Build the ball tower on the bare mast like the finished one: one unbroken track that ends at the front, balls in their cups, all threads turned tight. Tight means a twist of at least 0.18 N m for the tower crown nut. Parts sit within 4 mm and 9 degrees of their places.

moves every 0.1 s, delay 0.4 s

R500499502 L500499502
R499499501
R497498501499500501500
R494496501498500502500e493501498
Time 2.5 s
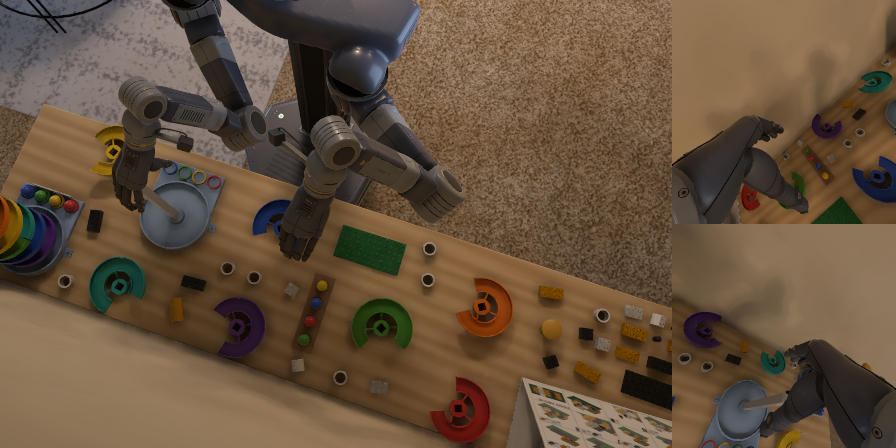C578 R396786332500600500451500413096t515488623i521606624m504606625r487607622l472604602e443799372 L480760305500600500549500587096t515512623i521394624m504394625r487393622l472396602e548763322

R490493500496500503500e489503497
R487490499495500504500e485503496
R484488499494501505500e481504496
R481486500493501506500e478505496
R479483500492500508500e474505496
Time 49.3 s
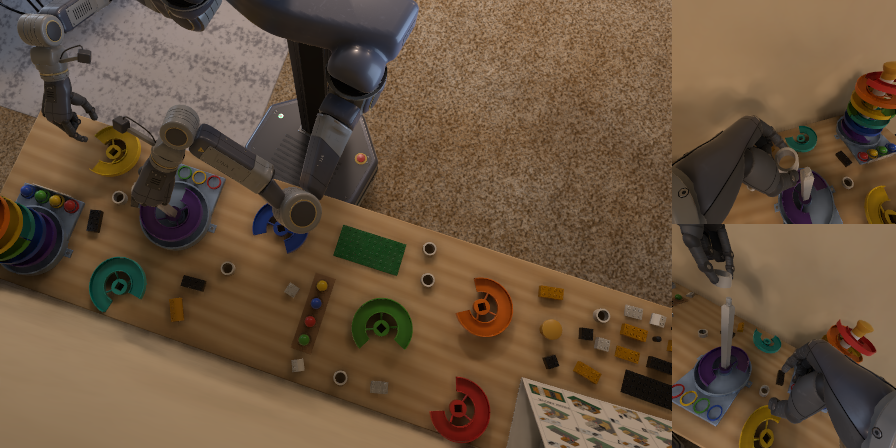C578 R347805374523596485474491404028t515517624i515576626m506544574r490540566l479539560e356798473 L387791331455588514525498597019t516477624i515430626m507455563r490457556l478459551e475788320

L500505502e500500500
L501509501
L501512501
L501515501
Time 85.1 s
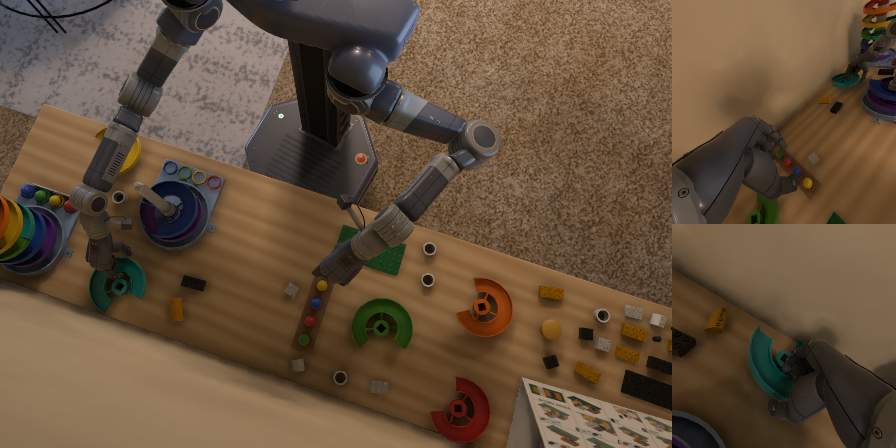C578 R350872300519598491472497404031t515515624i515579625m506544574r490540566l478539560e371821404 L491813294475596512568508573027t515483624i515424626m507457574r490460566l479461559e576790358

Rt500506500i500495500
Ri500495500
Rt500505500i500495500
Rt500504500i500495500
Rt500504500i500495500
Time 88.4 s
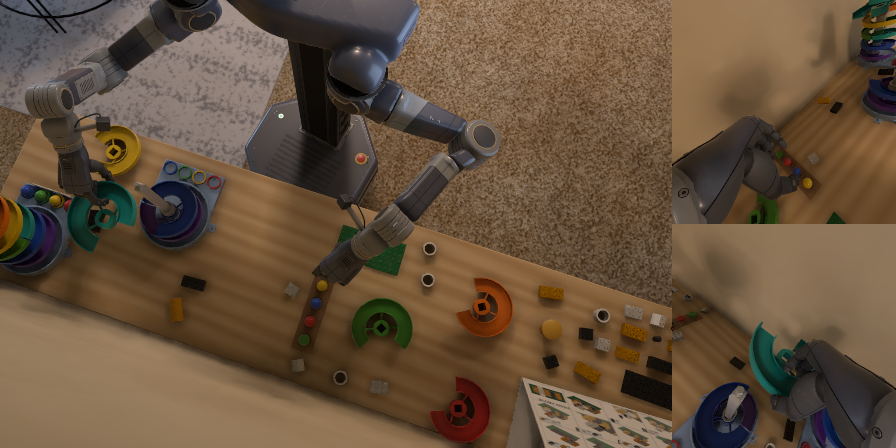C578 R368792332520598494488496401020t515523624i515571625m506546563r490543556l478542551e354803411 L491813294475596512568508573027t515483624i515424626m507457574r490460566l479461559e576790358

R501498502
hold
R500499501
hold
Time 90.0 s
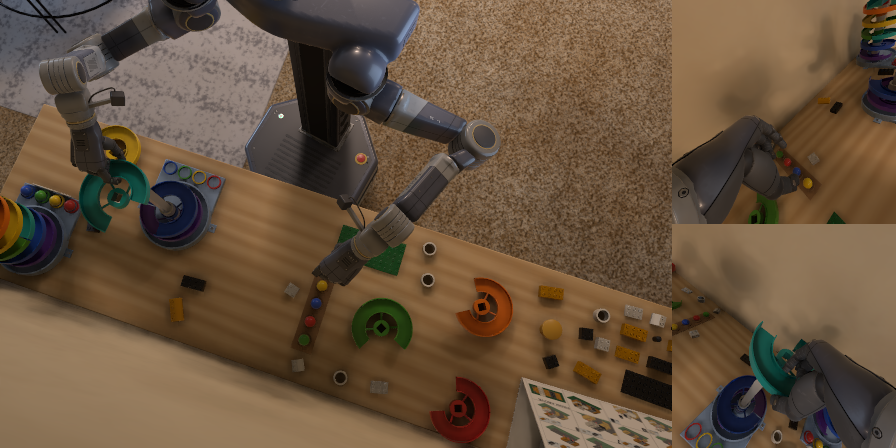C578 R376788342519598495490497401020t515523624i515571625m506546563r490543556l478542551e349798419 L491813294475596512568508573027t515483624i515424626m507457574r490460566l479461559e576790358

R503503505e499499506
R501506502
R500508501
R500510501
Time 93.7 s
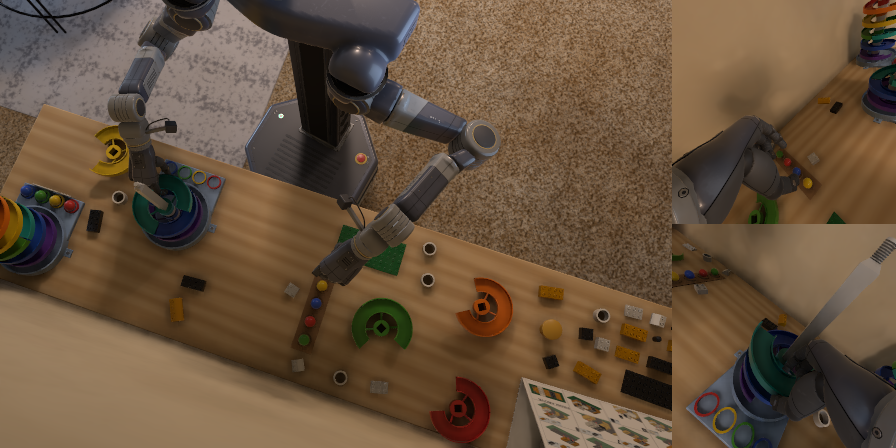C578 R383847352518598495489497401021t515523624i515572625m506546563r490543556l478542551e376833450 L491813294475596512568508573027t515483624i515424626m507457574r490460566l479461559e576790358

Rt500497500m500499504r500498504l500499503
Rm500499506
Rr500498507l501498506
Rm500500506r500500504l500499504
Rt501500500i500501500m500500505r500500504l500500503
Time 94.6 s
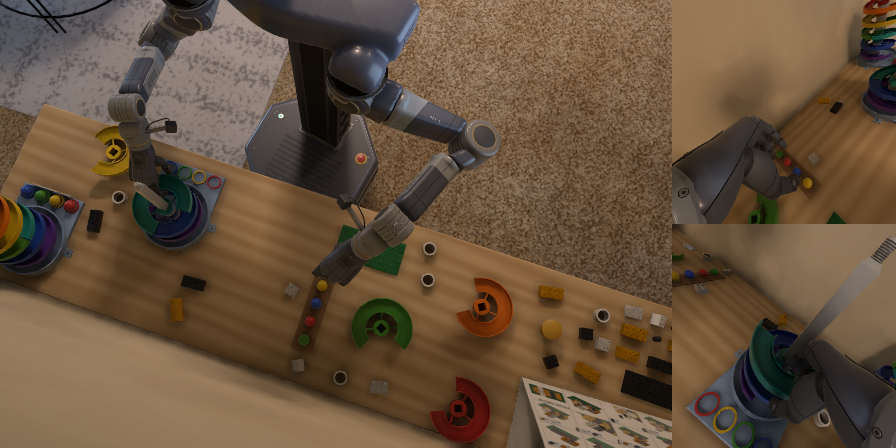C578 R383847352518598495489497401028t514517624i515576625m506544569r490541562l478540556e376833450 L491813294475596512568508573027t515483624i515424626m507457574r490460566l479461559e576790358

R501477514r500499501 L505520473502484501500
R500474524r500499501e494493511 L506522471502483501500
R489473529499502499500l500499501e495492517 L506522470502483502500
R477473528499503498500e494490518 L506522470502483502500
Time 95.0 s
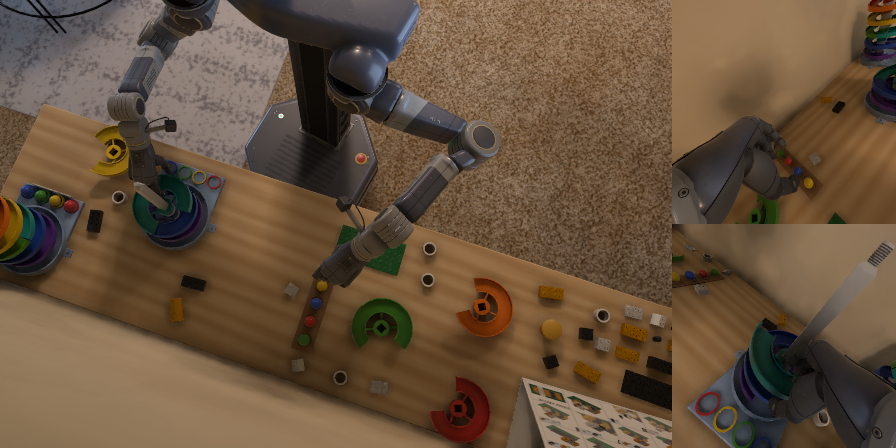C578 R383846353518598495489497401028t515517624i515577625m506543574r490541564l478540558e375832450 L492814293475596512566508574029t515484624i515423625m507457574r490460566l479461559e575790358

R467475522498504498500e491488514 L506522471502483502500
R462476517498504498500e489487511 L505522471502482502500
R460477515498505498500e488485508 L505523470502482502500
R460477513498505498500 L506522470501483503500
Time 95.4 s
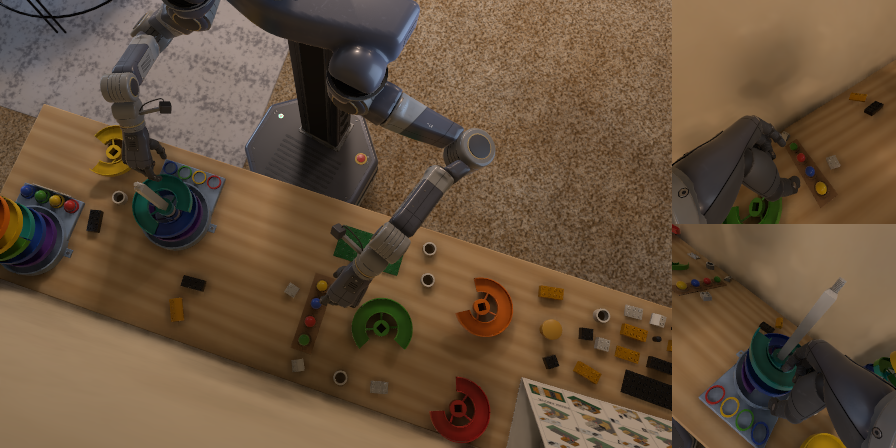C578 R382836360518598495489497401028t515517624i515577625m506543574r490540566l479540559e372829454 L494823280471595509547506588032t515486624i515421625m507457574r490460566l479461559e573794355

R462478513498504498500 L506523471501483503500
R465480512498504498500 L506522471501483502500
R472484509499504499500 L506522471501483502500
R480489507499503500500 L506522471500483503500e484509486
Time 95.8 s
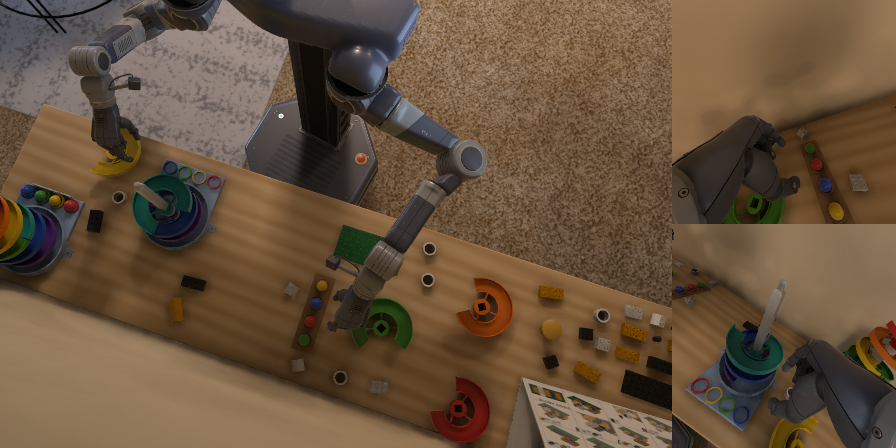C578 R365823369521597490481494402028t515517624i515577625m506543574r490540566l479539560e368824460 L496835265465593504518503598032t515486624i515421625m507457574r490460566l479461559e569797349

R490494504 L506522471500483503500e483509486
L506522471500483503500e480510485
L505523471500483503500e478509484
L505522471499483503500
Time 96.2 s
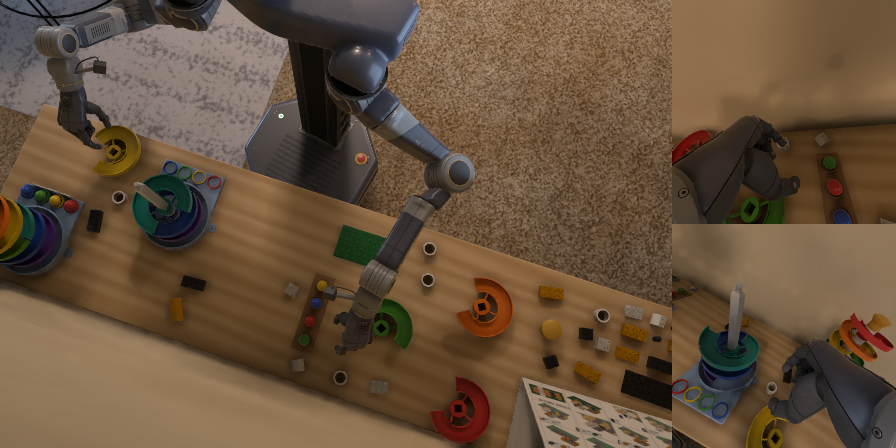C578 R350815374523596486475492404028t515517624i515577625m506543574r490540566l479539560e363818462 L499845251461592496492501600032t515486624i515421625m507457574r490460566l479461559e562802344

L505519475499485503500
L504514480499488502500
L503508489500492501500
L501502496
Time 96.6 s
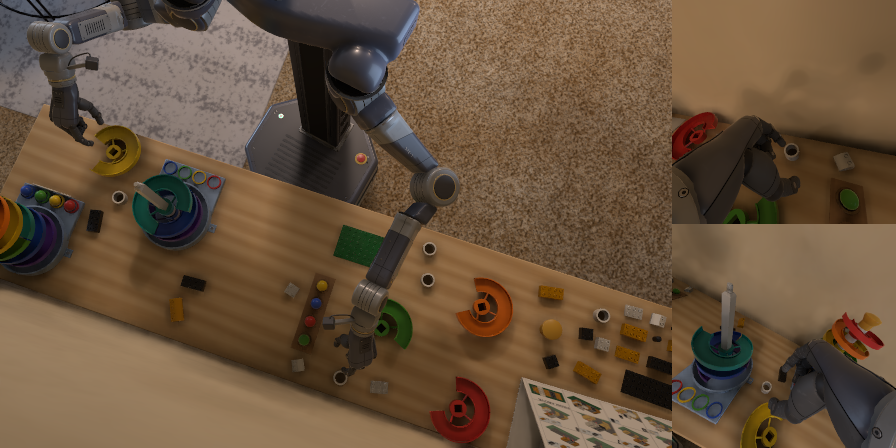C578 R347813375522596485473491404028t515517624i515577625m506543574r490540566l479539560e363817462 L501856237458590487467499594032t515486624i515421625m507457574r490460566l479461559e554806337

hold
L500499501499500500500
hold
R500499501
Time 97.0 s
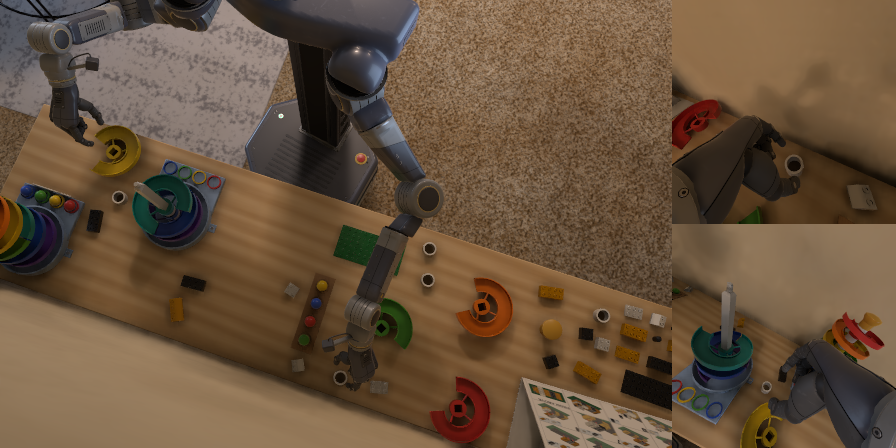C578 R347813375522596485473491404028t515517624i515577625m506543574r490540566l479539560e363817462 L502862228458588479452498587032t515486624i515421625m507457574r490460566l479461559e546808332

hold
hold
L498512497
L496525493
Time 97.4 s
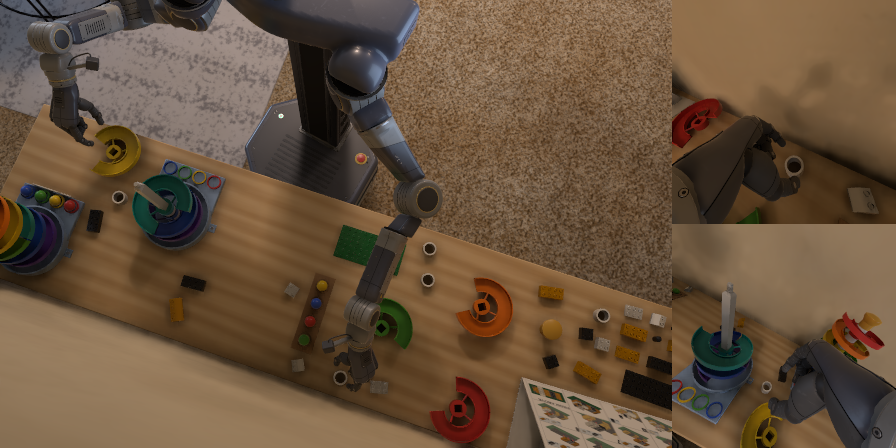C578 R347813375522596485473491404028t515517624i515577625m506543574r490540566l479539560e363817462 L502863227458588478450498587032t515486624i515421625m507457574r490460566l479461559e546809332

L496527494
L499522497e488503495
L500516499
L500511501
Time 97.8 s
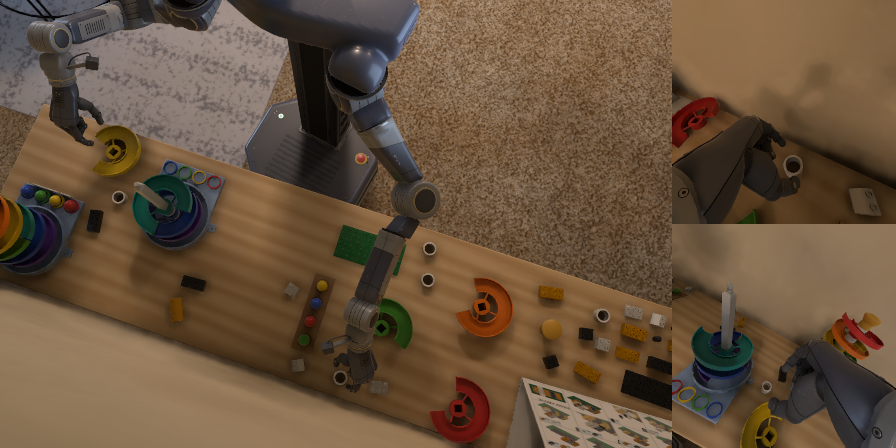C578 R347813375522596485473491404028t515517624i515577625m506543574r490540566l479539560e363817462 L502867226458588478450498587032t515486624i515421625m507457574r490460566l479461559e544809332

L500506501
L501502501
hold
hold
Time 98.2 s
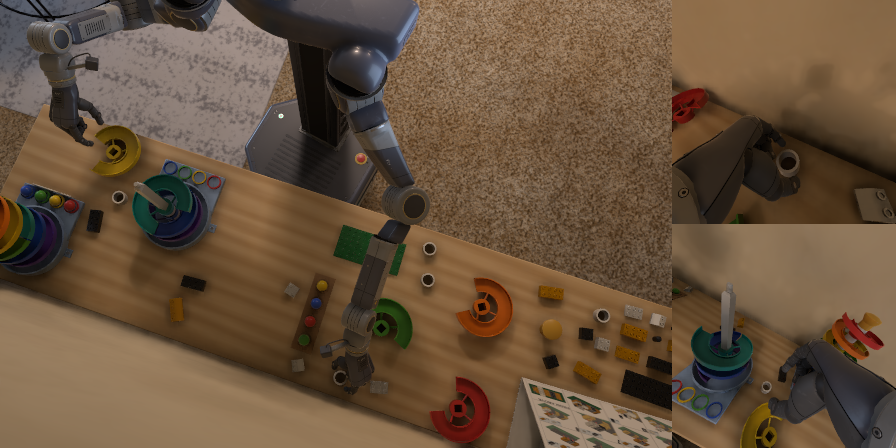C578 R347813375522596485473491404028t515517624i515577625m506543574r490540566l479539560e363817462 L501875224458588478450498587032t515486624i515421625m507457574r490460566l479461559e539811330

Lt501495500i500504500
Lt501494500i500505500
Lt500494500i500505500
Lt500496500i500505500
Lt500497500i500505500
Lt500497500i500505500
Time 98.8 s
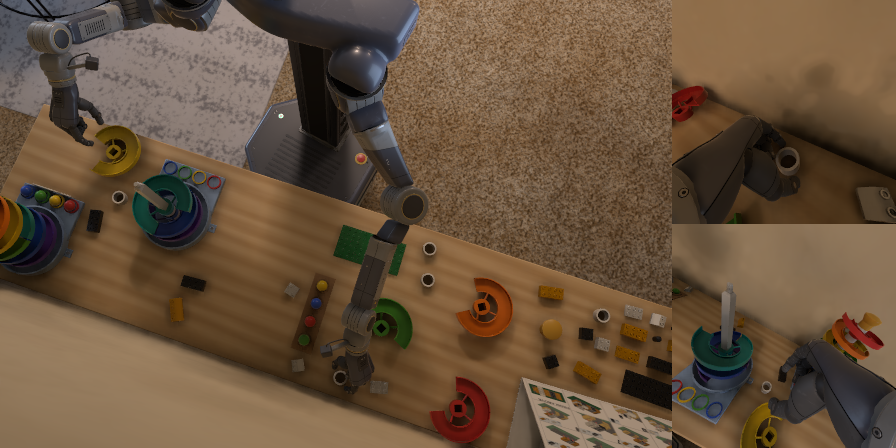C578 R347813375522596485473491404028t515517624i515577625m506543574r490540566l479539560e363817462 L501877225458588478450498587031t515485624i515421626m507457574r490460566l479461559e538812330

Lt500497500i500505500
Lt500499500i500502500
Lt500495499i500506498m500500499r500500499l500500499
Lt500490498i501510497m500500497r500500497l500500497
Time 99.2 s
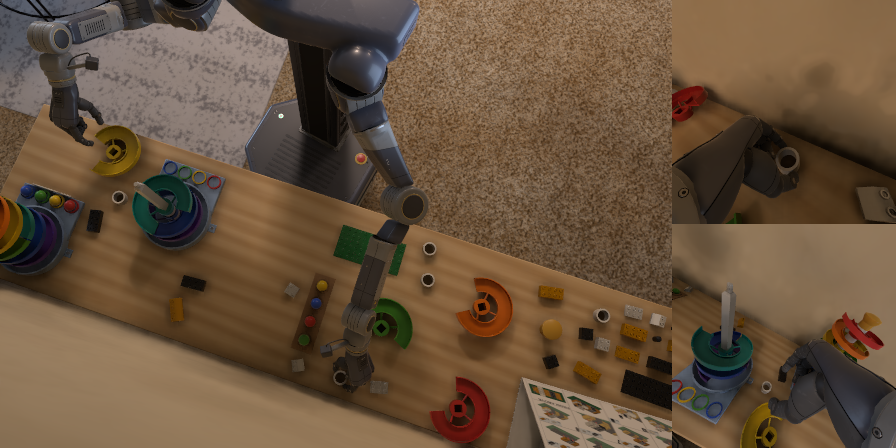C578 R347813375522596485473491404028t515517624i515577625m506543574r490540566l479539560e363817462 L501877225458588478450498587022t515479624i515428626m507457574r490460566l479461559e538812330

L501498501t501489498i502511497
L504492501t501488498m500500497r500500497
L507483501i501510498m500500497r500500497l501500498
L508473505500501500500m500500497l501499498
L503466511500503500500m500500497r500500497l501499498e521491507
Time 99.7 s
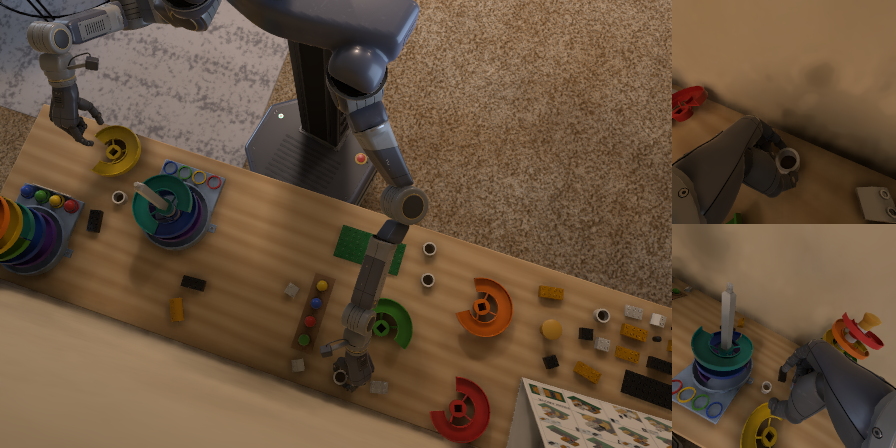C578 R347813375522596485473491404028t515517624i515577625m506543574r490540566l479539560e363817462 L501877225458588478450498587019t515478624i515431625m507457572r490460564l479460558e538812330

L490464520500506500500i501511498m500500497r500500497l500500498e522492509
L476467528500508500500e518495510
L468471532500509500500m500500497r499499497l500500498e512498509
L465475533501509500500e508499506
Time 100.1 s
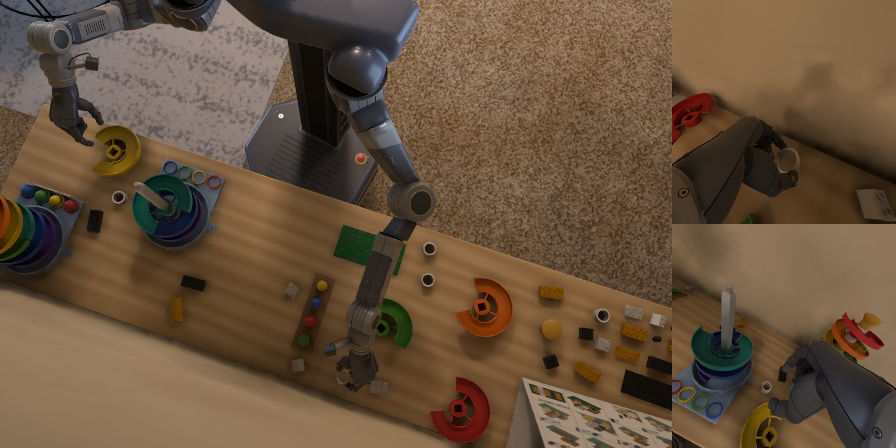C578 R347813375522596485473491404028t515517624i515577625m506543574r490540566l479539560e363817462 L503868226458588479451498587019t515478624i515431625m507457568r491460561l479460555e542811331

L464477532501509500500e505498503
L464477532500510500500m500499498r500499499l500499499e503497500
L463477532500510500500e501496498
L463478533501510501500e499495496
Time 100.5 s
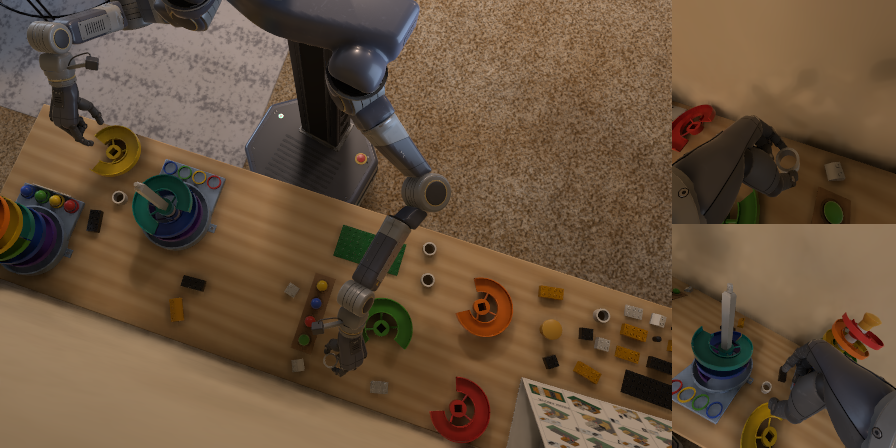C578 R347813375522596485473491404028t515517624i515577625m506543574r490540566l479539560e363817462 L493855238456588484462498592019t515477624i515431625m507457565r490460558l479460553e551808336

L463477533501510501500m500499500r500498499l500499499e497494494
L464477532500509500500e495494491
L464477531500509500500e492493488
L463477532500510500500e490492487
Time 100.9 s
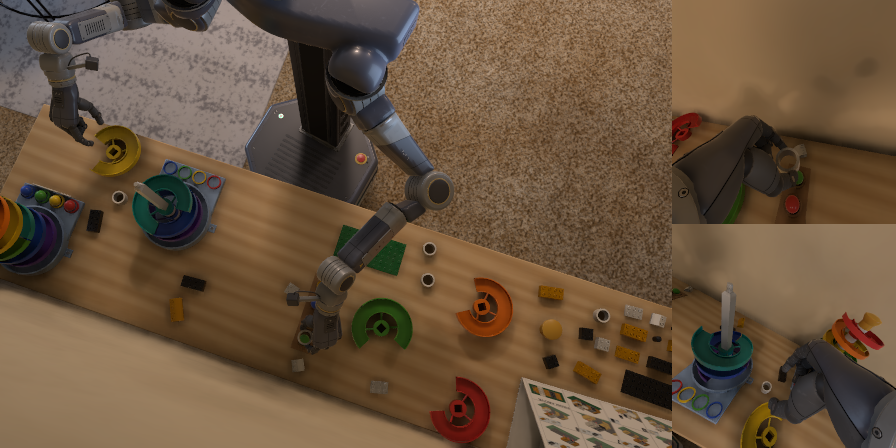C578 R347813375522596485473491404028t515517624i515577625m506543574r490540566l479539560e363817462 L476845253454588490475498597019t515477624i515431625m507456563r490459557l478459552e552807336

L464477532500510500500e488491486
L464477532500509501500e485492485
L464477532500509501500e483490483
L464477532501509500500e481489482
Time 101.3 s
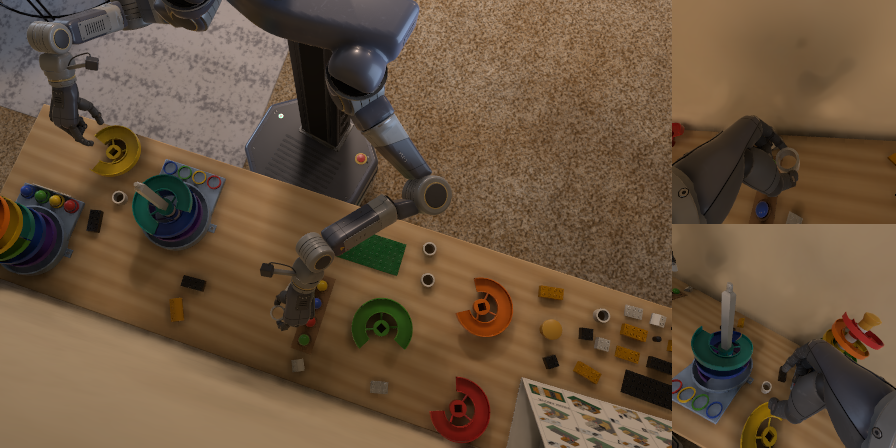C578 R347813375522596485473491404028t515517624i515577625m506543574r490540566l479539560e363817462 L462836265454588496487498599019t515477624i515431625m507455563r490457556l478458551e550805333

L464477532501509500500e476486481
L464477532500509500500e474486482
L464477532500510500500e472487483
L464477532500510500500e469487484
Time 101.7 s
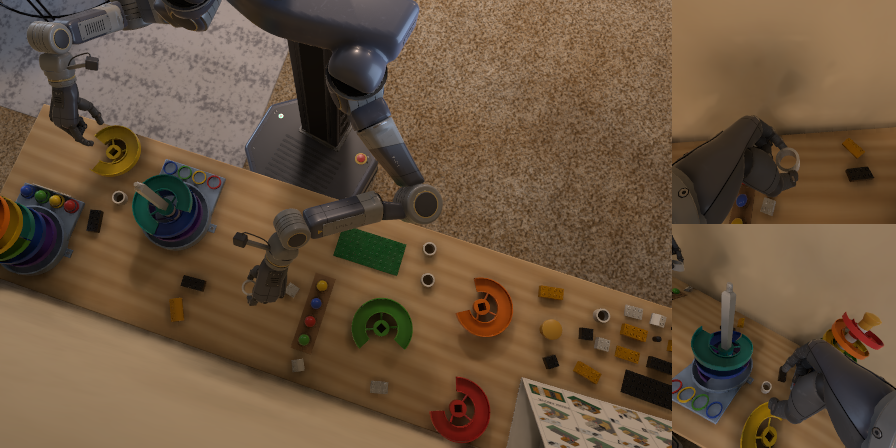C578 R347813375522596485473491404028t515517624i515577625m506543574r490540566l479539560e363817462 L444825282453588503504498600019t515477624i515431625m507455563r490457556l478458551e544800326

L464477532500509501500e467484485
L464478532500509501500e465483487
L465477532500509500500e464482489
L464477532500509500500
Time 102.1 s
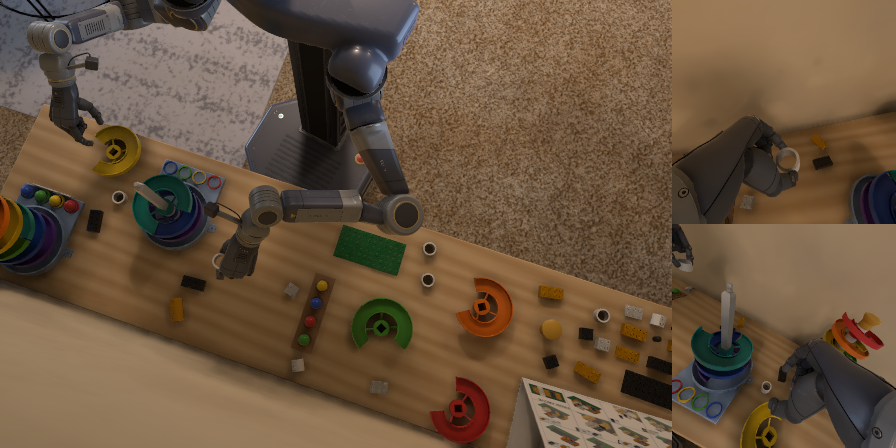C578 R347813375522596485473491404028t515517624i515577625m506543574r490540566l479539560e363817462 L427815296455588511518498598019t515477624i515431625m507455563r490457556l478458551e533794318

L464477532500509500500
L465477532500510501500e460482498
L466478531500509501500e463482500
L468479529500508501500e463485503
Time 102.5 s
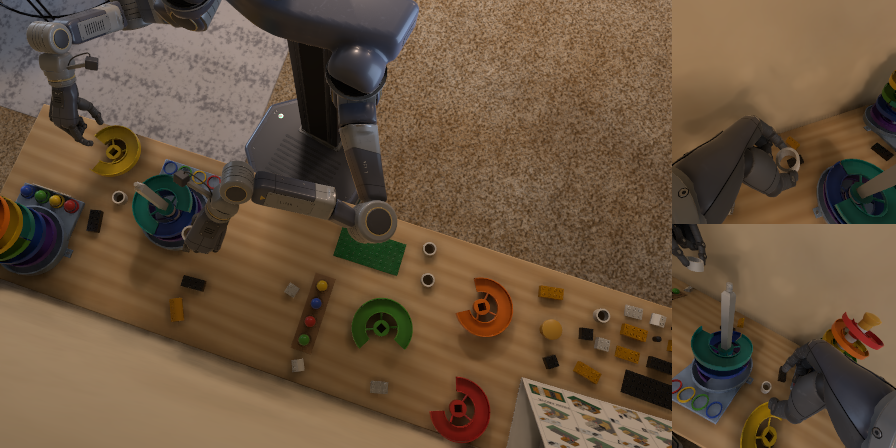C578 R347813375522596485473491404028t515517624i515577625m506543574r490540566l479539560e363817462 L411805311456588516531498595019t515477624i515431625m507455563r490457556l478458551e517787312

L476483523500507500500e471490504
L484489515500505500500e482492503
L492494508
L498497503
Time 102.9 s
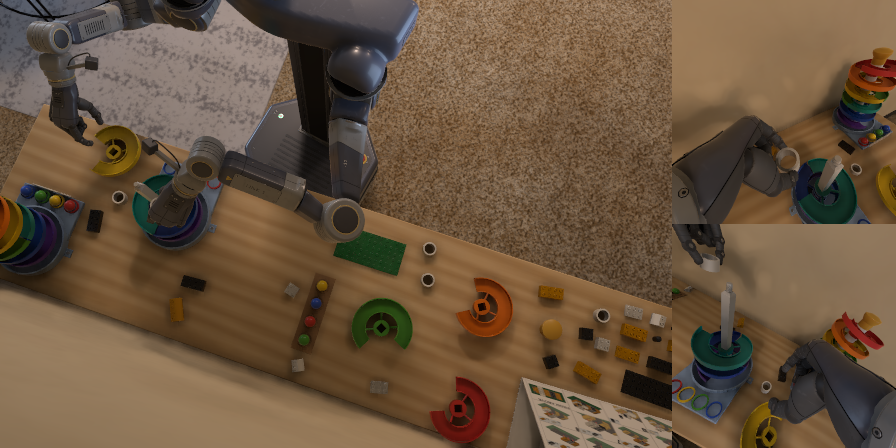C578 R347813375522596485473491404028t515517624i515577625m506543574r490540566l479539560e363817462 L397796323459588522543498590019t515477624i515431625m507455563r490457556l478458551e499779311

hold
L501499500
hold
hold
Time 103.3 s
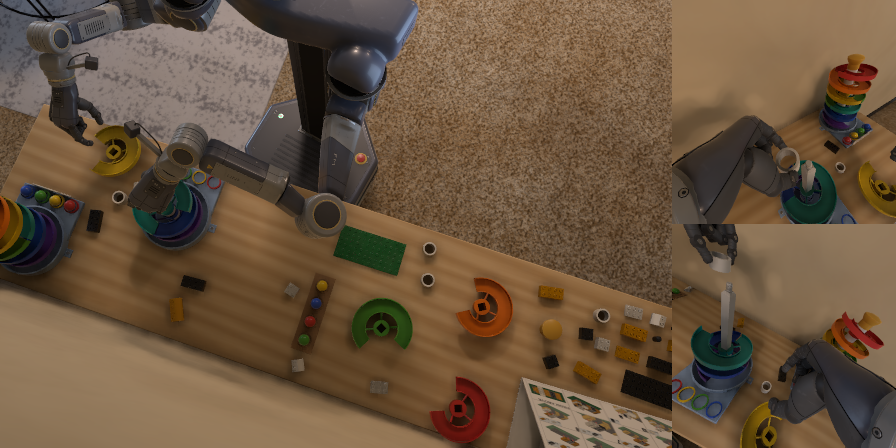C578 R347813375522596485473491404028t515517624i515577625m506543574r490540566l479539560e362817462 L388791331461589525550498587019t515477624i515431625m507455563r490457556l478458551e490775313

hold
hold
hold
L503499500
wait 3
L495501507
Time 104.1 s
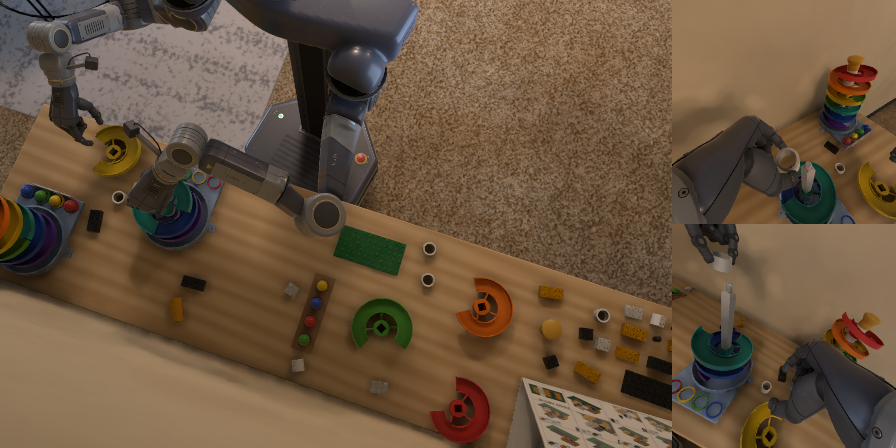C578 R347813375522596485473491404028t515517624i515577625m506543574r490540566l479539560e362817462 L388791331460588525550498587019t515477624i515431625m507455563r490457556l478458551e489775313

L489503513
L488503512
L491502509
L495501506
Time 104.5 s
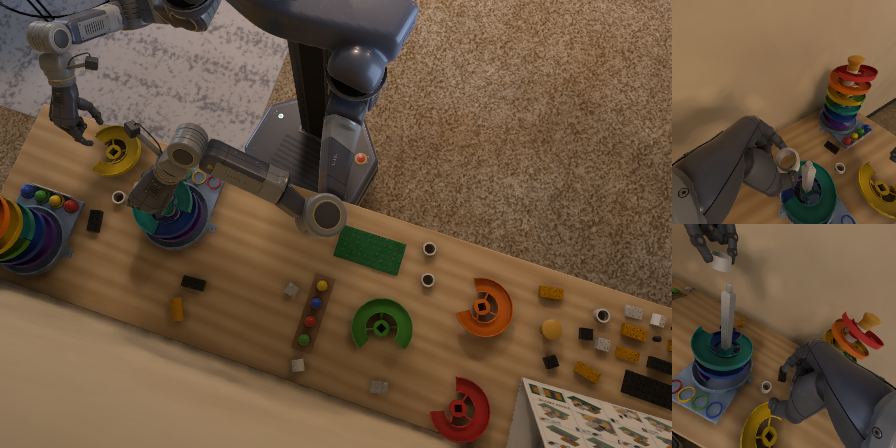C578 R347813375522596485473491404028t515517624i515577625m506543574r490540566l479539560e362817462 L388791331460588525549498587019t515477624i515431625m507455563r490457556l478458551e490775313

L498501504
L500505503
L501509502
L501513501
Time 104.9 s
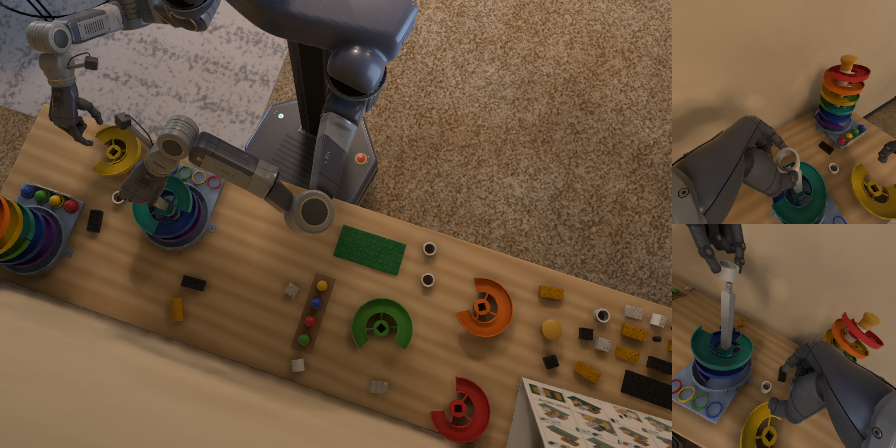C578 R347813375523596485473491404028t515517624i515577625m506543574r490540566l479539560e362817462 L383792336461588525550498587019t515477624i515431625m507455563r490457556l478458551e484775314

L501515500e504506499
L502516500
L502518500
L502528500t500489498
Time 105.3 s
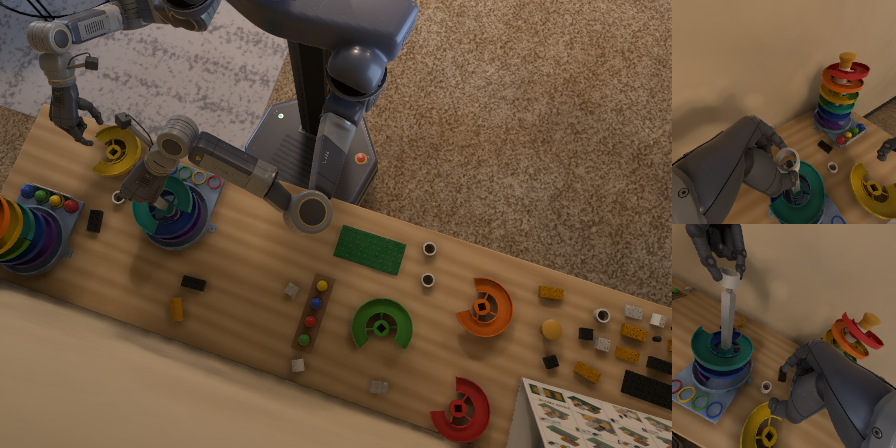C578 R347813375522596485473491404028t515517624i515577625m506543574r490540566l479539560e362817462 L382795336460588525550498587019t515477624i515431625m507455563r490457556l478458551e483776315

L502538500
L502544500e507521502
L502545500
L502545500500500500500
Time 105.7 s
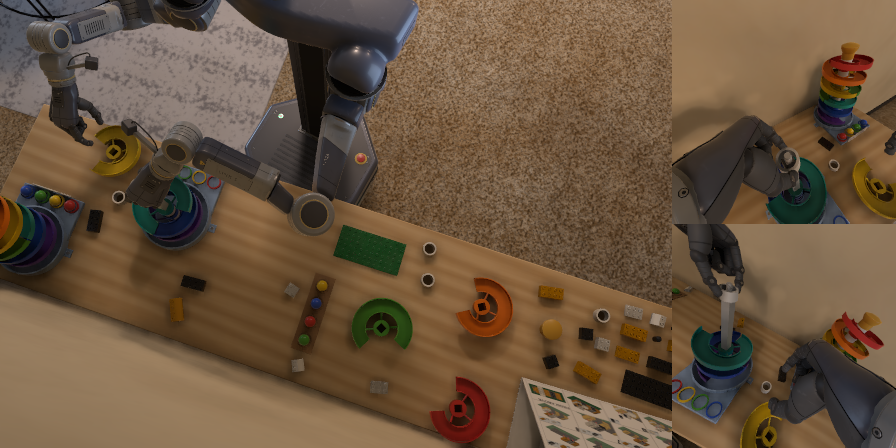C578 R347813375522596485473491404028t515517624i515577625m506543574r490540566l479539560e362817462 L382804336460588525550498587019t515478624i515431625m507455563r490457556l478458551e484780315

L502545500
L502541500e505520506
L502537500500500500500e504515505
L502528500
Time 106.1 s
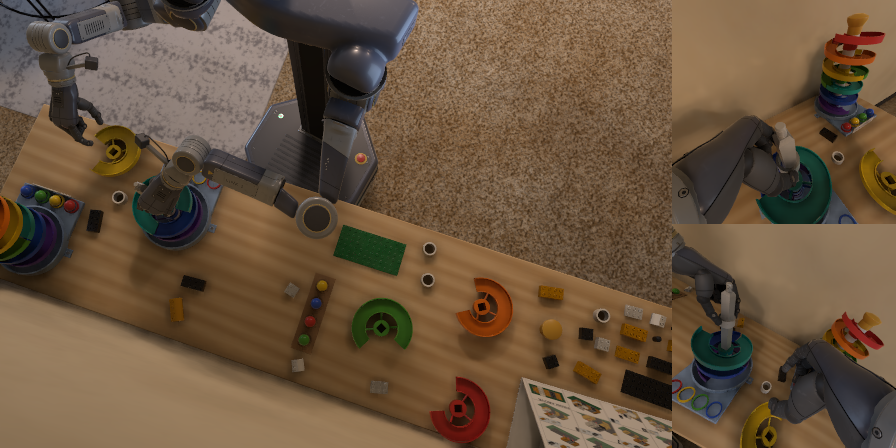C578 R347813375523596485473491404028t515517624i515577625m506543574r490540566l479539560e363817462 L382823336460588525550498587019t515478624i515431625m507455563r490457556l478458551e487790316

L502520500
L502510500
hold
hold
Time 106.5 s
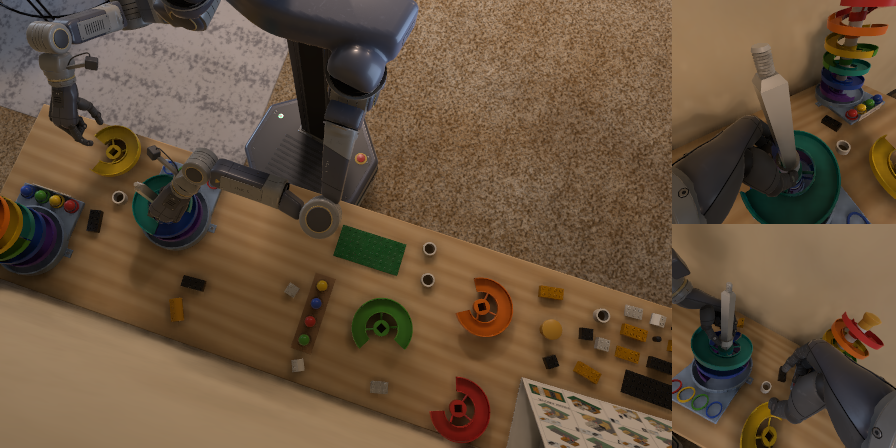C578 R347813375522596485473491404028t515517624i515577625m506543574r490540566l479539560e363817462 L382841336461588525550497587019t515477624i515430625m507455563r490457556l478458551e490799318

Lt499492498i501509498
Lt500497500i501503500
Lt500501500i500499500
Lt500502500i500498500
L501499500t500503500i500497500
Lt500504500i500496500
Li500496500m500501505r500500503l500502503
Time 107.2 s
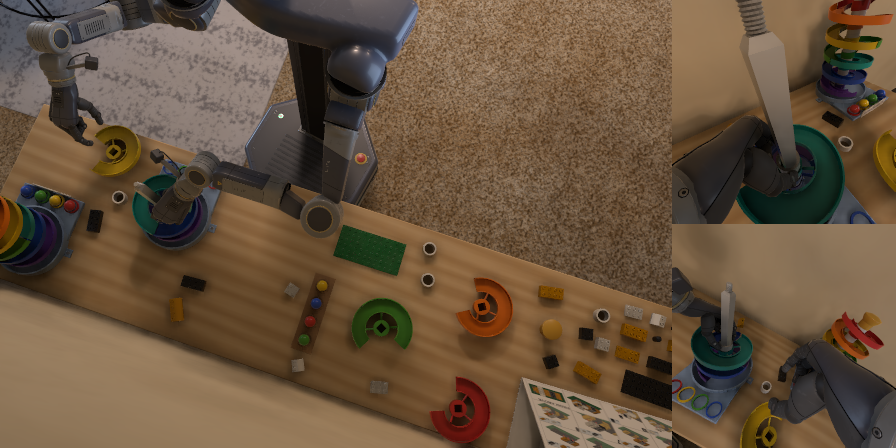C578 R347813375523596485473491404028t515517624i515577625m506543574r490540566l479539560e363817462 L382845336461588525550497587020t515478624i515430626m507455563r490457556l478458551e490802319

L501499501m500502507r500501504l500501503
Lm500502508r500502507l501502506
Lm500500506r500501504l500501504
Lm500499504r499499504l500500503
